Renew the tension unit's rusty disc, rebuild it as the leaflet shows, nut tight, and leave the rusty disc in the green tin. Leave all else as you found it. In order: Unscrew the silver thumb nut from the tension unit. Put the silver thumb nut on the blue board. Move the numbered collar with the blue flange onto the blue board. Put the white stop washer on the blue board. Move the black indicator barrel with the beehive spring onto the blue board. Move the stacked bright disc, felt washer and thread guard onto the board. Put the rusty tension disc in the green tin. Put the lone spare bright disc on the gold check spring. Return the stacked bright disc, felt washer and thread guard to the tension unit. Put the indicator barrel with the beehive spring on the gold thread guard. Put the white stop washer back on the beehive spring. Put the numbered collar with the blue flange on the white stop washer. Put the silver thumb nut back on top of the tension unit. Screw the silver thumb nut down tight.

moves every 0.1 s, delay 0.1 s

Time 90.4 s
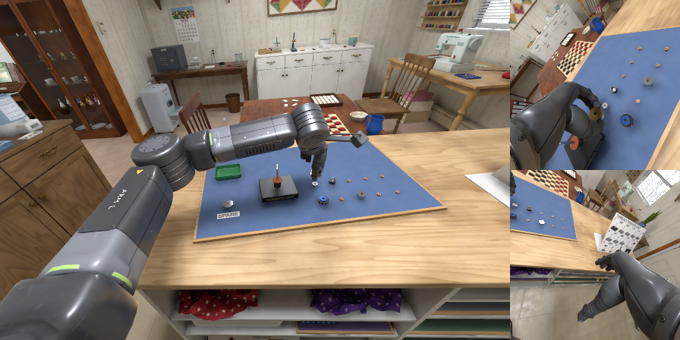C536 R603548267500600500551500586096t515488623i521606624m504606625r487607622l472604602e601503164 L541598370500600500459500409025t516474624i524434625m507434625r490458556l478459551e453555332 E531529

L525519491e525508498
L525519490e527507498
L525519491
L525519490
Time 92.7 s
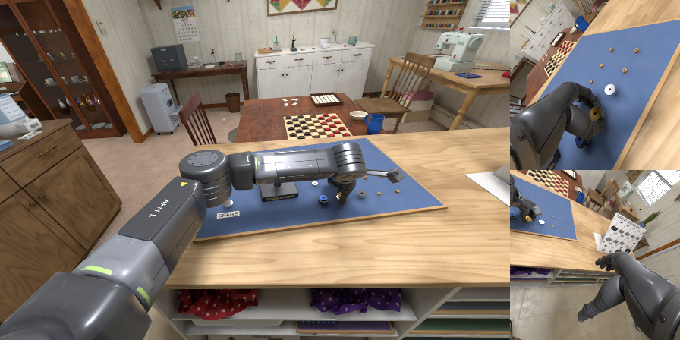C536 R603548267500600500551500586096t515488623i521606624m504606625r487607622l472604602e601503164 L559616365500600500460500409025t515474624i524434625m507433625r490458556l478459551e470564329 E531529

Lt500501500i500498500m500498500
Lt500501500i500497500m500497500
Lt500503500i500497500m500497500
Lt500504500i500495500m500495500r500500503l500501501
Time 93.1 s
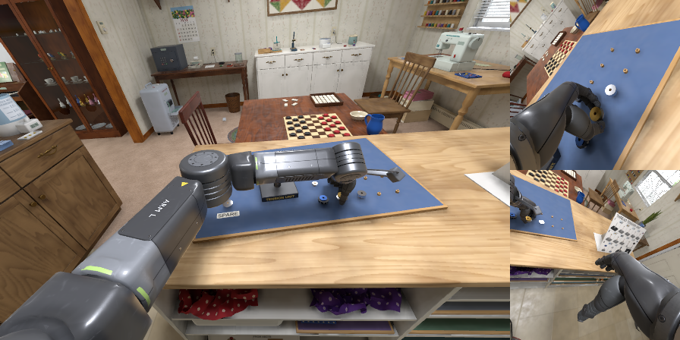C536 R603548267500600500551500586096t515488623i521606624m504606625r487607622l472604602e601503164 L559616365500600500460500408030t515476624i524432625m507431625r490458556l478459551e470564329 E531529

Li500495500m500495500r500501504l501502505
Lr500503505l500501504
L500495498r500501505l500501503
L500486498r500500504l500500502
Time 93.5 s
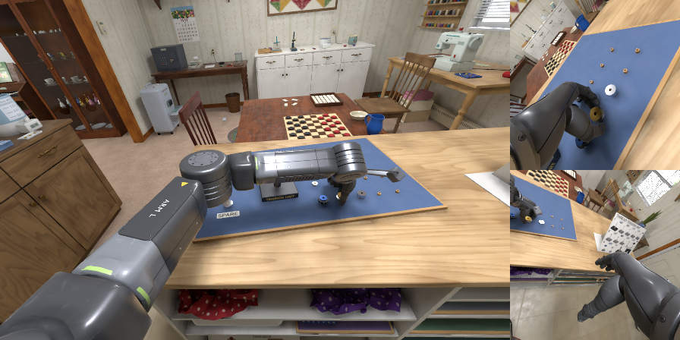C536 R603548267500600500551500586096t515488623i521606624m504606625r487607622l472604602e601503164 L559616365500600500460500408039t515480624i524426625m507426625r490460561l478460555e470563329 E531529

L494475500t500501500r500499503e497486501
L482468503r500500502l501500502
L468466508r500500502
L459469511l500500502
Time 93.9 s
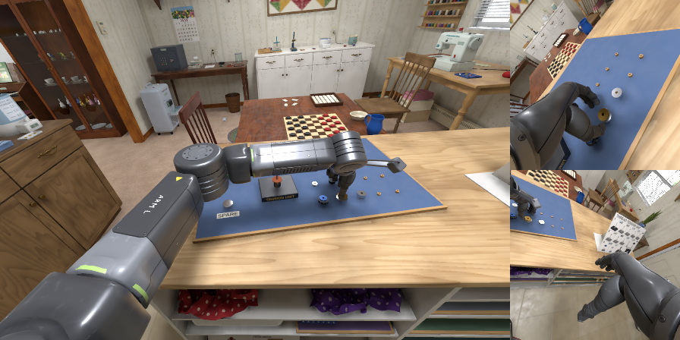C536 R603548267500600500551500586096t515488623i521606624m504606625r487607622l472604602e601503164 L555606366500600500460500408039t515480624i524426625m507425625r490460565l479460558e464557330 E531529

L453472513
L452474512e460490502
L452475513e462491500
L452475513500501500500e463491498
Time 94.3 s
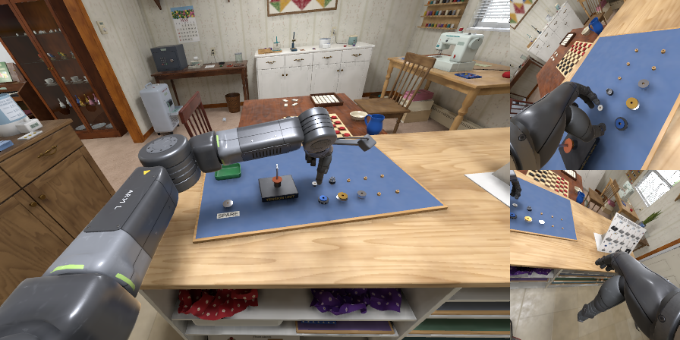C536 R603548267500600500551500586096t515488623i521606624m504606625r487607622l472604602e601503164 L537595371500600500460500408040t515481624i524426625m507425625r490459566l478460559e447553331 E531529

L451479513e463494496
L449485514
L455492512t500498500m499501500
L464497509t500493499i499503500m499504499r500500498l501500499
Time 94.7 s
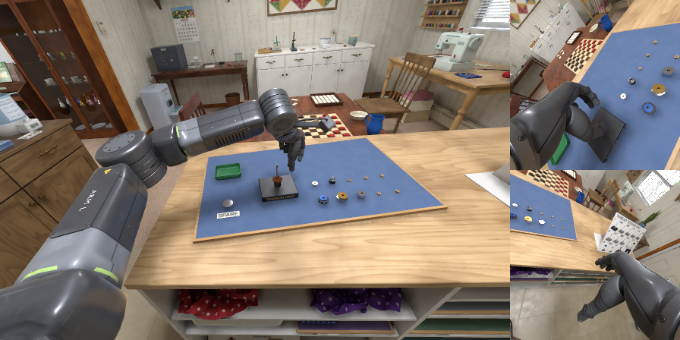C536 R603548267500600500551500586096t515488623i521606624m504606625r487607622l472604602e601503164 L518587377501600500460501409040t515480624i524426625m507425625r490459566l478460559e430552329 E531529

L478499505t500498500i499500500m500501500r500501500l501501500
L489500502t500502500r500500501
Lt500504501r500500501l500500501
Lm500499500
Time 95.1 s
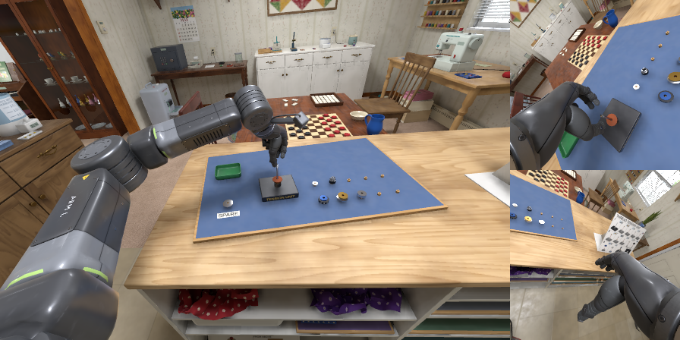C536 R603548267500600500551500586096t515488623i521606624m504606625r487607622l472604602e601503164 L510587380500600500459500409037t515479624i523426625m506427625r490460566l479461559e426552327 E531529

hold
L501502498
L501507498
L500514498
L500523498
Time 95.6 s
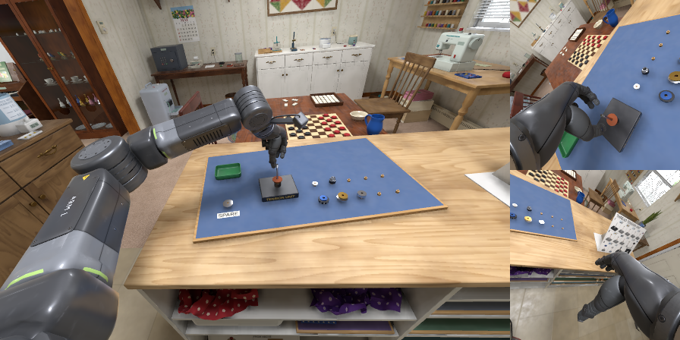C536 R603548267500600500551500586096t515488623i521606624m504606625r487607622l472604602e601503164 L510588380500600500460500409039t515480624i523426625m506426625r490460566l479461559e426553328 E531529

L500530498
L501532498e503511501
L500530498e503509501
L500524498
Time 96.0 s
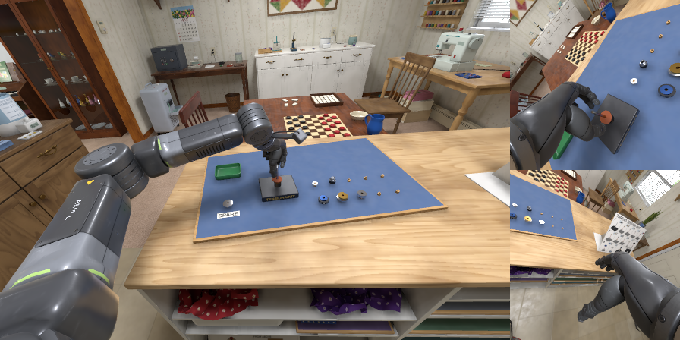C536 R603548267500600500551500586096t515488623i521606624m504606625r487607622l472604602e601503164 L510599380500600500460500409039t515480624i523426625m506426625r490460566l479461559e425557327 E531529

L500519498t500497500i501502500m500502500
L500511498t500495500i501507500m500505500
L500506498t500495500i500504500
Lt500495500i500504500m500505500
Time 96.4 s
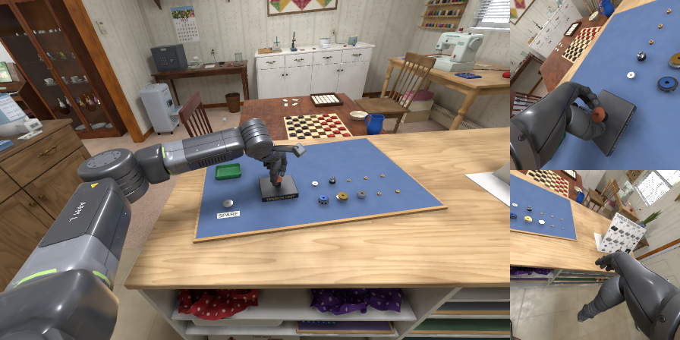C536 R603548267500600500551500586096t515488623i521606624m504606625r487607622l472604602e601503164 L510606379500600500460500409032t515477624i524430625m506429625r490460566l479461559e425559327 E531529

Lt500496500i500504500m500505500
Lt500496500
Lt500497499i499500500m500501499
Lt500492498i499501499m500502498r500500498l500500498
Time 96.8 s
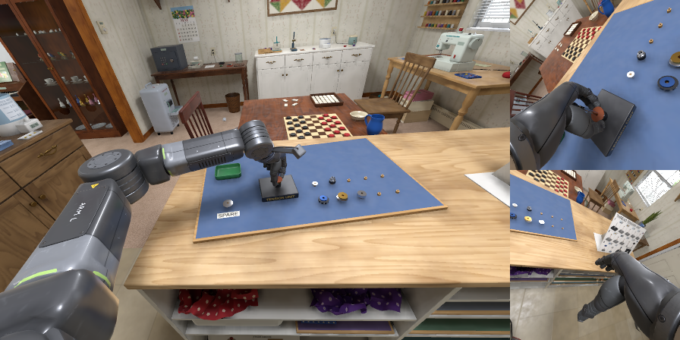C536 R603548267500600500551500586096t515488623i521606624m504606625r487607622l472604602e601503164 L510606380500600500460500409026t515475625i524433625m506433626r490460566l479461559e425559327 E531529

L500496498t501489497i499503499m500504498r500500497l501500497
L500489498r500500497
L500481498i500505499m500506499r500500497l501499497
L500477498r500500497
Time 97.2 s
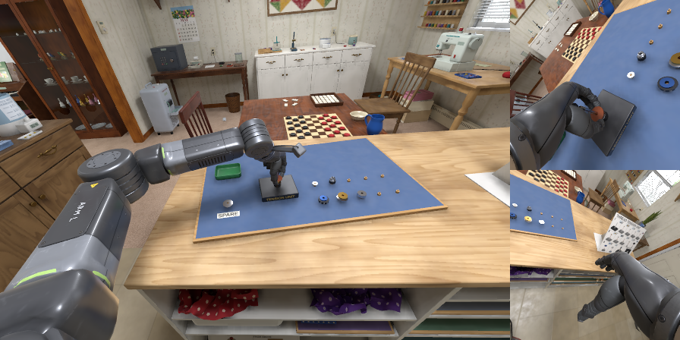C536 R603548267500600500551500586096t515488623i521606624m504606625r487607622l472604602e601503164 L510603379500600500459500409025t516472624i523432625m506432625r490460563l479461557e425558327 E531529

L500475498t500490498r500500497l500500498
L501474499r500500497l500500498
L501474498
L501474498m499506498r500499497l500499498
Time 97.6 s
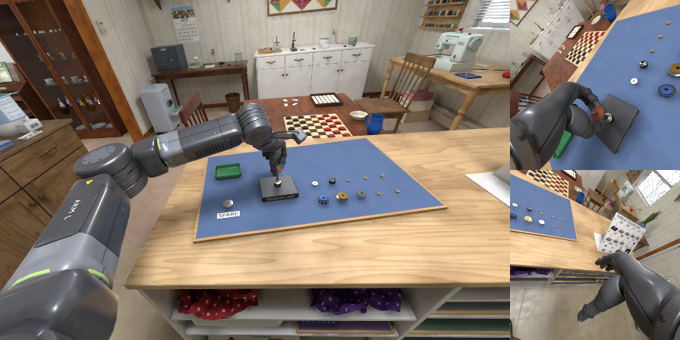C536 R603548267500600500551500586096t515488623i521606624m504606625r487607622l472604602e601503164 L510594380500600500460500409025t516473624i524433625m507432625r490460559l479460554e426554328 E531529

L496477501500502500500
L487482507500505501500e496494498
L478489512500508500500r499499499l500499499e489497496
L473496515500511500500e488501496
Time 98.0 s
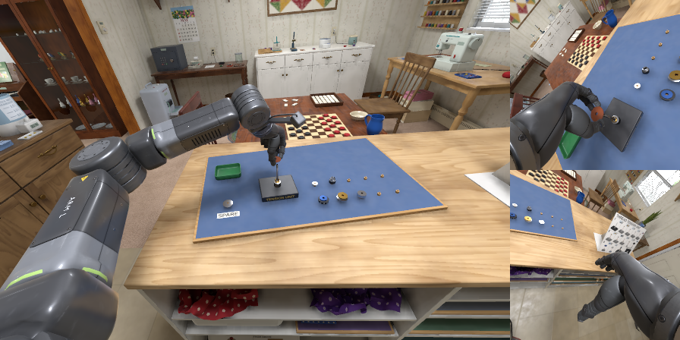C536 R603548267500600500551500586096t515488623i521606624m504606625r487607622l472604602e601503164 L507585382500600500456500410024t516472624i524433625m506432625r490459557l479459552e423552327 E531529

L471503517500511500500e488505496
L471507517500511500500r500499499
L472511516500511500500
L472514516500512500500
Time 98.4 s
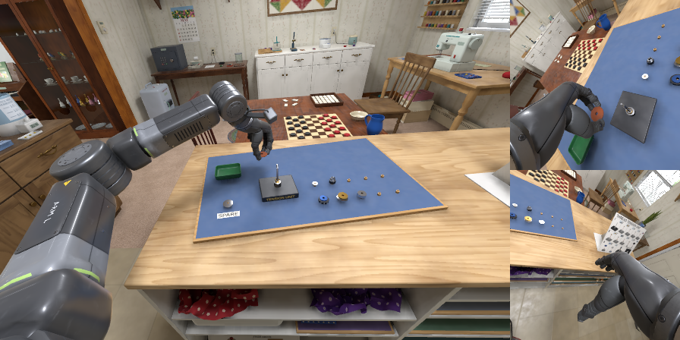C536 R603548267500600500551500586096t515488623i521606624m504606625r487607622l472604602e601503164 L496586388500600500443500418024t516472624i524434625m506432625r490458556l478458551e416554324 E531529

L473517515501512500500
L474517515501511500500
L474517515501511500500
L475517514500511500500
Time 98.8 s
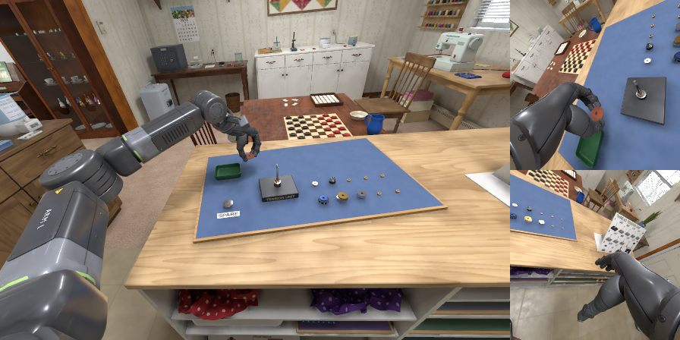C536 R603548267500600500551500586096t515488623i521606624m504606625r487607622l472604602e601503164 L486593395500600500431500428024t516472624i524434625m506432625r490458556l478458551e413557322 E531529

L474517515500511500500
L474518515500511500500t499491498i499502500m501507498r500499500
L474518514500511500500
L475517513500512500500
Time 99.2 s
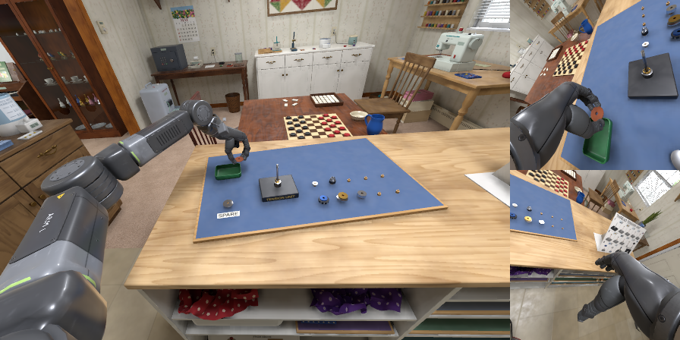C536 R603548267500600500551500586096t515488623i521606624m504606625r487607622l472604602e601504164 L476599402500600500421500439024t515472624i524434625m506432626r490457556l478458551e413561322 E531529

L476516513501511500500
L478515511501510500500
L484510507501507500500
L493505502
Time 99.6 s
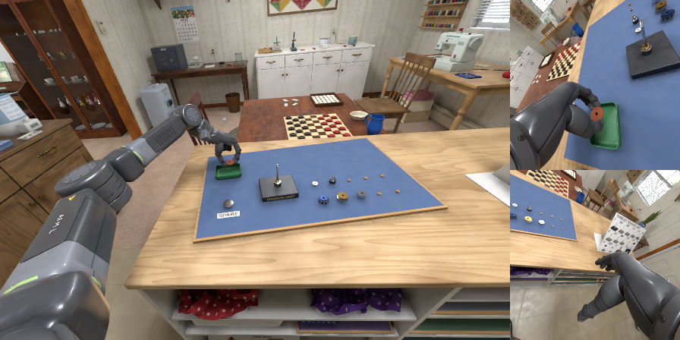C536 R603548267500600500551500586096t515488623i521606624m504606625r487607622l472604602e601504164 L466606408500600500413500451025t515473624i524434625m507432626r490457556l478458551e417563324 E531529

Le515497507
L500500497500500501500
hold
hold
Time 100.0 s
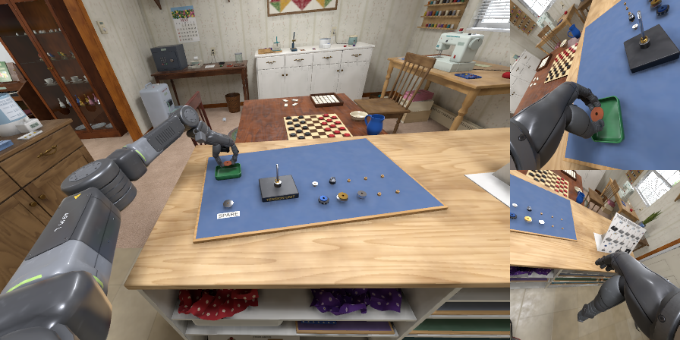C536 R603548267500600500551500586096t515488623i521606624m504606625r487607622l472604602e601504164 L465607408500600500412500453025t515473624i524434625m507432626r490457556l478458551e417562324 E531529

L500505494
L499511492
L498515492
L499516495500501500500
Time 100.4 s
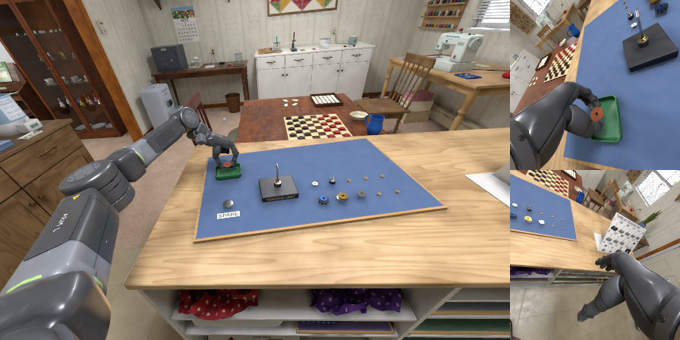C536 R603548267500600500551500586096t515488623i521606624m504606625r487607622l472604602e601504164 L465609407500600500412500453025t515473624i524434625m507432626r490457556l478458551e415564323 E531529

L501515497
L501514497
L501508497
hold
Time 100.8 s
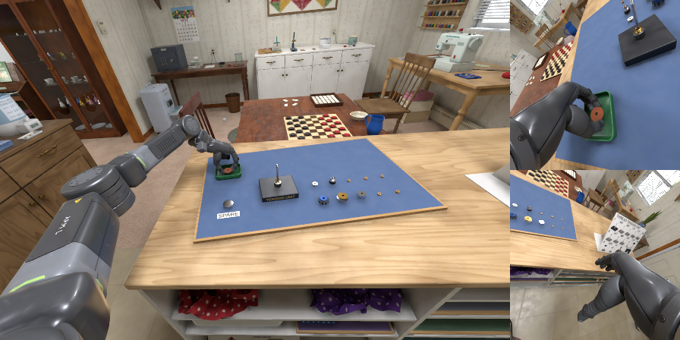C536 R603548267500600500551500586096t515488623i521606624m504606625r487607622l472604602e601504164 L465615407500600500411500454025t515473624i524434625m507432626r490457556l478458551e416566323 E531529

hold
hold
L500500497500499500500t500495499i500502500m500503499
L500500497500498500500t500499500i500501500m500501500
Lt500501500i500499500m500499500
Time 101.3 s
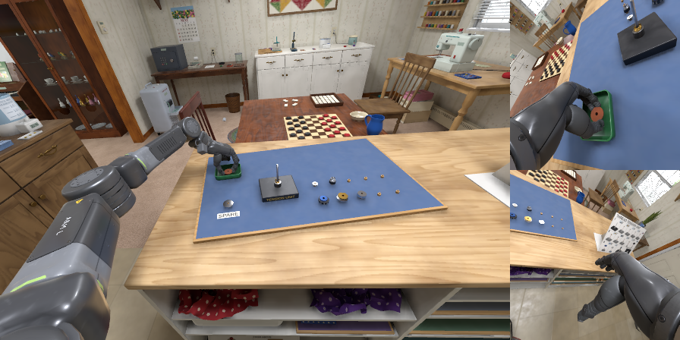C536 R603548267500600500551500586096t515488623i521606624m504606625r487607622l472604602e601504164 L465615407500600500412500453025t515473624i524433626m507432626r490457556l478458551e416566323 E531529

Lt500502500i500498500m500498500
Lt500502500i500497500m500497500
Lt500502500i500497500m500497500
Lt500504500i500496500m500495500r500502503l500502502
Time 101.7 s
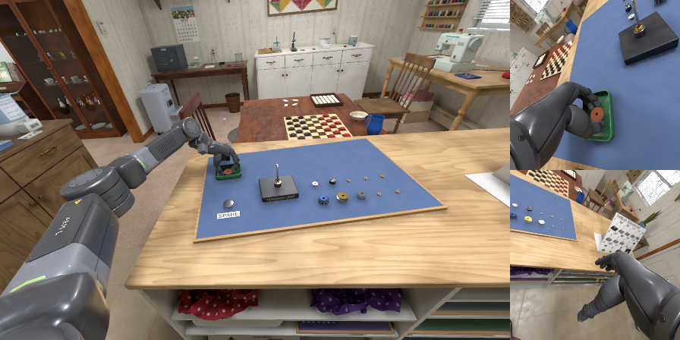C536 R603548267500600500551500586096t515488623i521606624m504606625r487607622l472604602e601504164 L465615407500600500412500452030t515476625i524431626m507430626r490457556l478458551e416566323 E531529

Lm500495500r500503504l501502503
L501493497r500503504l501502506
L501485497m499498500r500501505
L501478491501497500500m499501500r500500504
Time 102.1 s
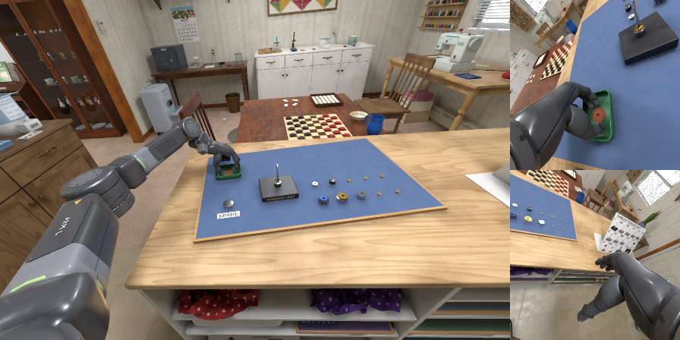C536 R603548267500600500551500586096t515488623i521606624m504606625r487607622l472604602e601504164 L465614407500600500412500452037t515479625i524428626m507425625r490460561l479461556e415565323 E531529

L502478481501492500500i500499500r500499503l500500502
L502485469500487500500r500500502l500500502
L503495462500484500500r500500502
L504504457500482500500
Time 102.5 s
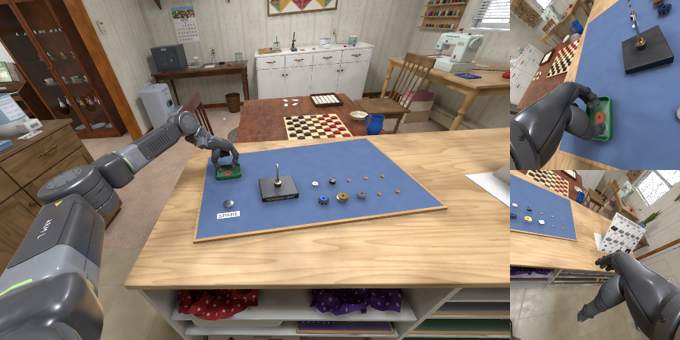C536 R603548267500600500551500586096t515488623i521606624m504606625r487607622l472604602e601504164 L466607399500600500419500442038t515479625i524427626m506426625r490460565l479461559e404562317 E531529

L505506456500481499500
L505505457500481499500
L505505458499482500500
L505506458499482500500
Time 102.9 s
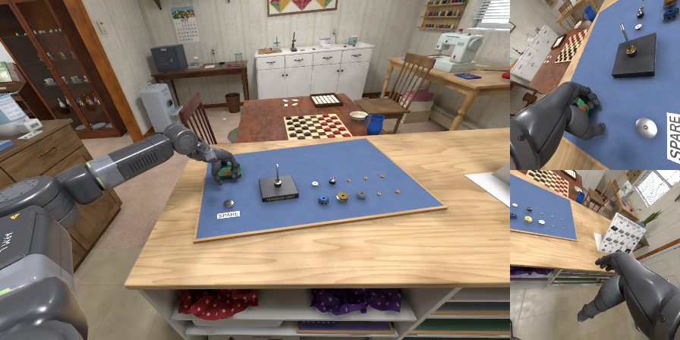C536 R603548267500600500551500586096t515488623i521606624m504606625r487607622l472604602e601504164 L467609383500600501435501424038t515479625i524427626m506426625r490460566l479461559e393561308 E531529

L505506458499482500500t500501500
L504505463500484500500
L504504469500487500500
L502503481499491500500
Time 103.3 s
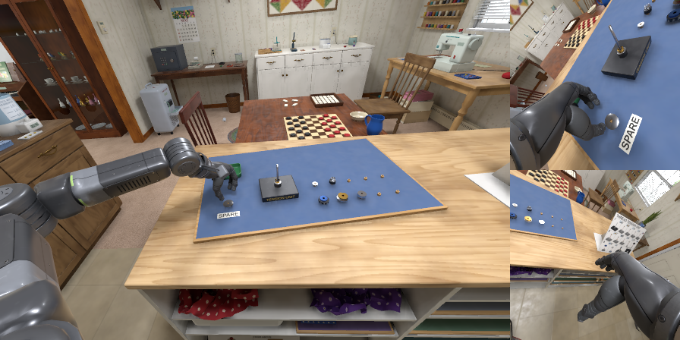C536 R603548267500600500551500586096t515488623i521606624m504606625r487607622l472604602e601504164 L469611369500600501454501411038t514480625i524427626m506426625r490460566l479461559e389560304 E531529

L501501491
hold
L501500498
hold
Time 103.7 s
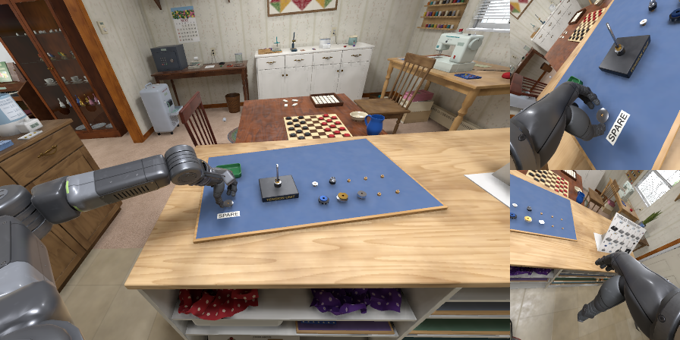C536 R603548267500600500551500586096t515488623i521606624m504606625r487607622l472604602e601503164 L469611365500600500459500409038t514480625i524427626m506426625r490460566l479461559e389560303 E531529

L501501498
L500506498
L500510499
L500513499
L501511498t501495500i500505500m500504500
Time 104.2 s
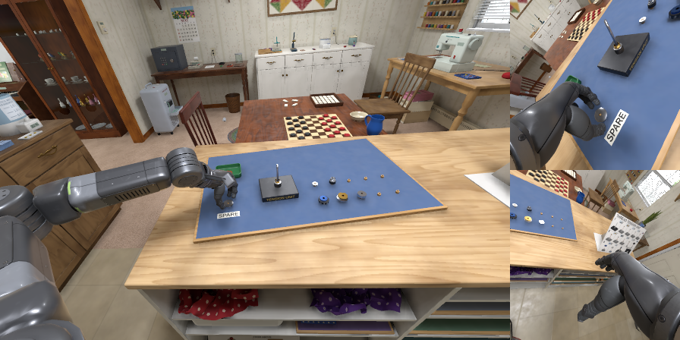C536 R603548267500600500551500586096t515488623i521606624m504606625r487607622l472604602e601504164 L469614366500600500459500409038t514480625i524427626m506426625r490460566l479461559e389561304 E531529

L501508498t501494500i500506500m500505500
Li500506500m501505500
Lt500495500i500505500m501505500
L500501498t500497499i500502499m500502499
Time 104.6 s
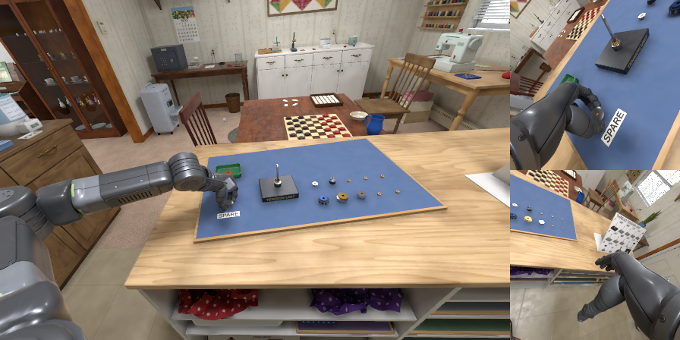C536 R603548267500600500551500586096t515488623i521606624m504606625r487607622l472604602e601504164 L469616365500600500459500409027t515475625i524433626m507432626r490460566l479461559e389561304 E531529

Lt500492498i499504499m500503499r500500498l500500498
Lt501490497m499504498r500500497l501500497
Li499504499r500500497
L500494499t501490498i499506499m500505499r500500497l501499497
L500486499m500505498r500500497
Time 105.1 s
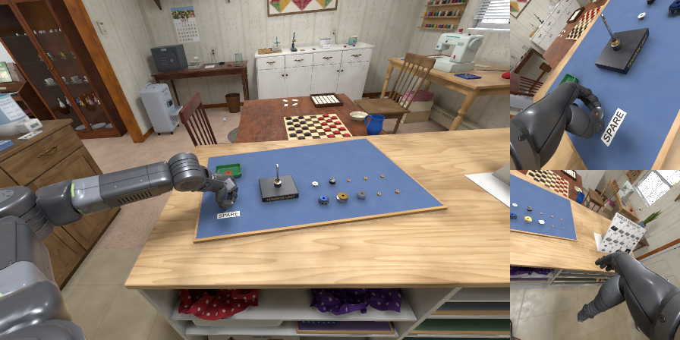C536 R603548267500600500551500586096t515488623i521606624m504606625r487607622l472604602e601504164 L469616365500600500459500409024t516473624i524434625m506432625r490460563l479461557e389561304 E531529

L505478500r500500497l500500498
L512476502r500500497l500500498e510498512
L519476504t500489497l500500498e518497519
L522477506m500505499r500499498l500499498
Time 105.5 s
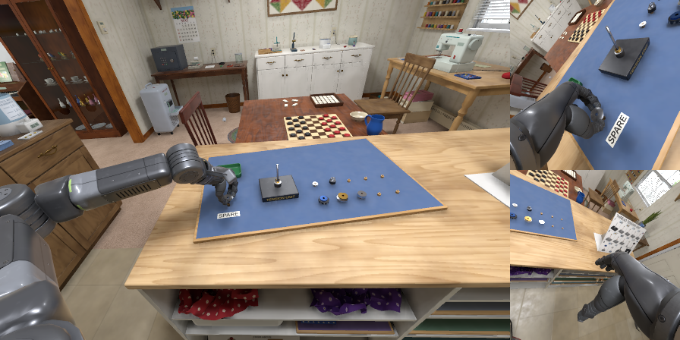C536 R603548267500600500551500586096t515488623i521606624m504606625r487607622l472604602e602503164 L472608366500600500459500409024t515473624i523434626m506433625r490460559l479460554e392560306 E531529

L525478507
L526479507
L526479507t501490498r499499499l500499499
L525479506
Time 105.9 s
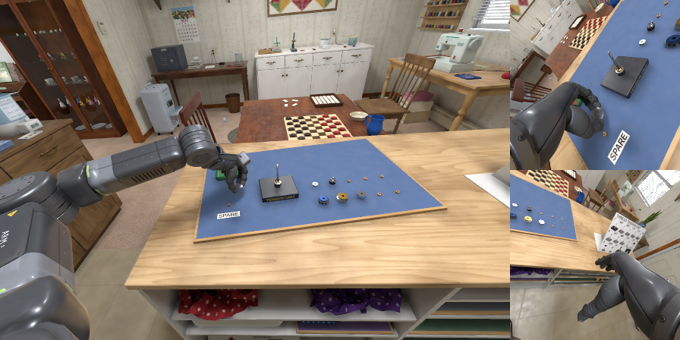C536 R604548267500600500551500586096t515488623i521606624m504606625r487607622l472604602e601504164 L481600370500600500459499409024t515472624i523434626m506432625r490459558l479459552e400559314 E531529

L525478507
L525479507r500499499
L526480507
L527482507
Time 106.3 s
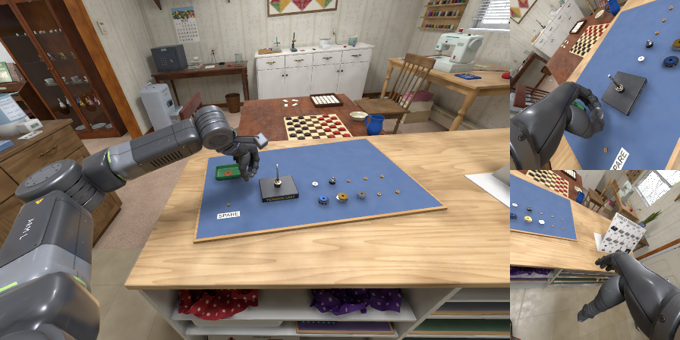C536 R603548267500600500551500586096t515488623i521606624m504606625r487607622l472604602e601504164 L491591373500600500459500409024t515473624i523434626m506432625r490458556l478458551e410557321 E531529

L529486508501500500500
L530490508
L531494508e534495514
L531498509e533495512
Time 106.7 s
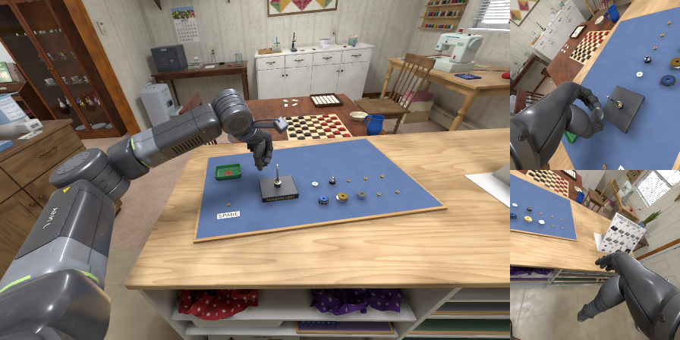C536 R603548267500600500551500586096t515488623i521606624m504606625r487607622l472604602e601503164 L502586377500600500459500409024t515473624i523434626m506432625r490458556l478458551e421556326 E531529

L524504507
L514510503
L504511499
hold
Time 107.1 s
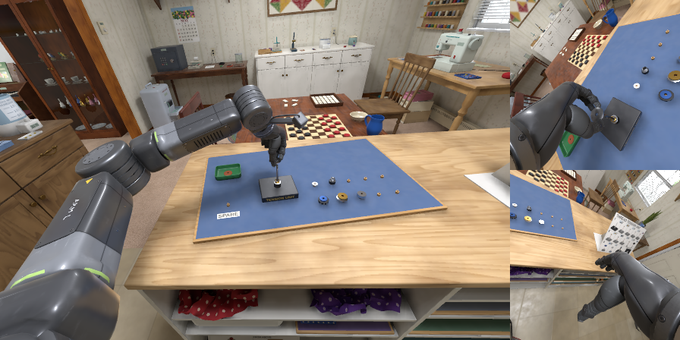C536 R603548267500600500551500586096t515488623i521606624m504606625r487607622l472604602e601503164 L510588380500600500459500409024t515473624i523434626m506432625r490458556l478458551e427556328 E531529

L500502498
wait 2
L501501498
L502502498
L502503498
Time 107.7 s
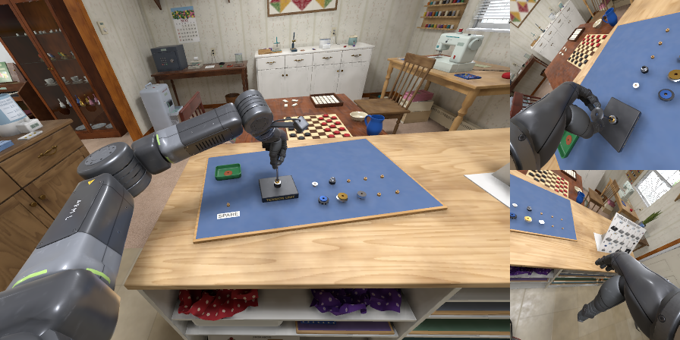C536 R603548267500600500551500586096t515488623i521606624m504606625r487607622l472604602e601503164 L511589380500600500459500409024t515473624i523434626m506432625r490458556l478458551e427556328 E531529

L501504499
L500504499
L500504498
hold
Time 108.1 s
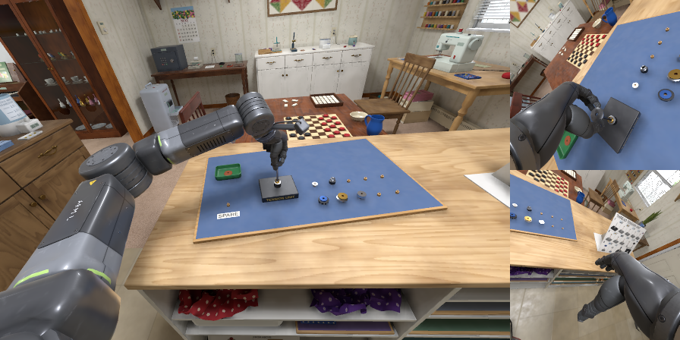C536 R603548267500600500551500586096t515488623i521606624m504606625r487607622l472604602e601503164 L511591380500600500459500409024t515473624i523434626m506433625r490458556l478458551e427557328 E531529

hold
hold
L500503498
L499506498
L499507498
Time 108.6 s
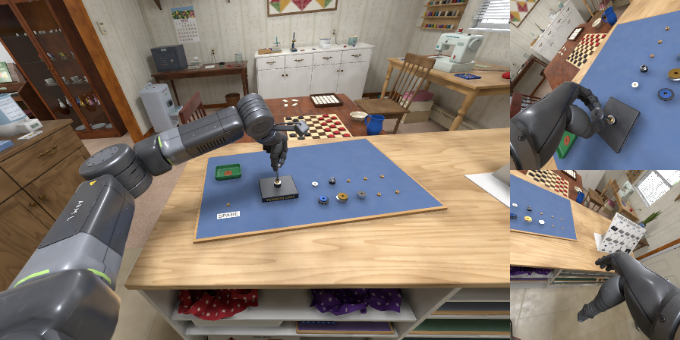C536 R603548267500600500551500586096t515488623i521606624m504606625r487607622l472604602e601503164 L511592380500600500459500409024t515473624i523434626m506433625r490458556l478458551e427557328 E531529

L500506498
L501505498
L501505498
Lt500490497r500499499
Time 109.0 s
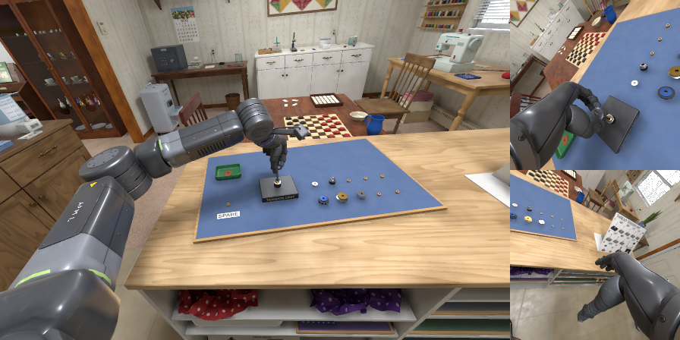C536 R603548267500600500551500586096t515488623i521606624m504606625r487607622l472604602e601503164 L511594380500600500459500409024t515473624i523434626m506433625r490458556l478458551e426558328 E531529

hold
L500500498
hold
hold
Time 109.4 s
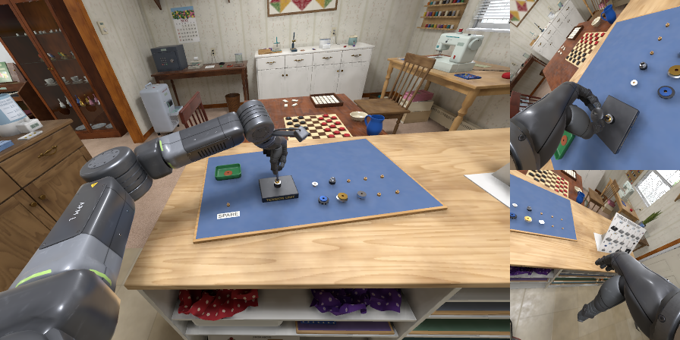C536 R603548267500600500551500586096t515488623i521606624m504606625r487607622l472604602e601503164 L511594380500600500459500409024t515473624i523434626m506433625r490457556l478458551e426558328 E531529

L500507498
L500515498
L500523498
L500525499
L500522499
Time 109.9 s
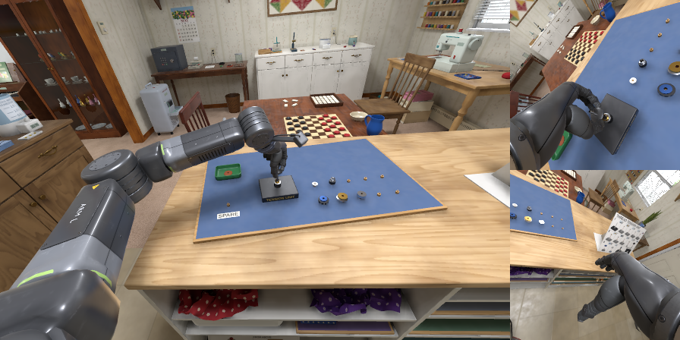C536 R603548267500600500551500586096t515488623i521606624m504606625r487607622l472604602e601503164 L511600379500600500459500409024t515473624i523434626m506433625r490457556l478458551e426561328 E531529

L500516498
L500509498
hold
hold
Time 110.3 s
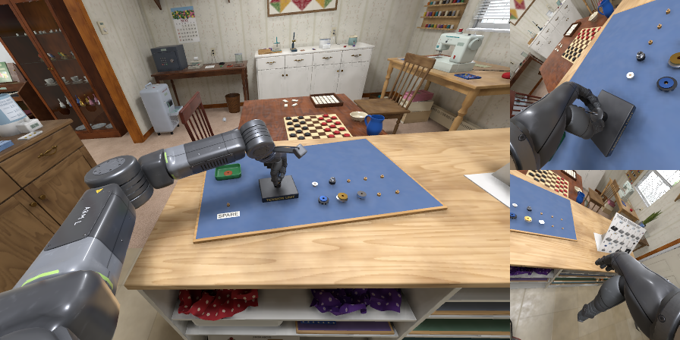C536 R603548267500600500551500586096t515488623i521606624m504606625r487607622l472604602e601503164 L511606380500600500459500409024t515473624i523434626m506433625r490457556l478458551e426563327 E531529

hold
L500500498500499500500t500495499i500503499m500503499
Lt499500500i500501500m500501500
L501500498500499500500t500501500i500499500m500499500
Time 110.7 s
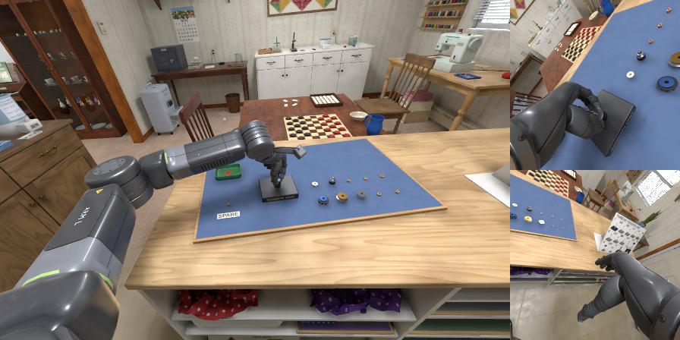C536 R603548267500600500551500586096t515488623i521606624m504606625r487607622l472604602e601503164 L511606380500600500460500408025t515474624i524434626m506432625r490457556l478458551e426563327 E531529

Lt500501500i500498500m500498500
Lt500502500i500497500m500497500
Lt500502500i500497500m500497500
Lt500505500i500493500m500495500r500501504l500501502
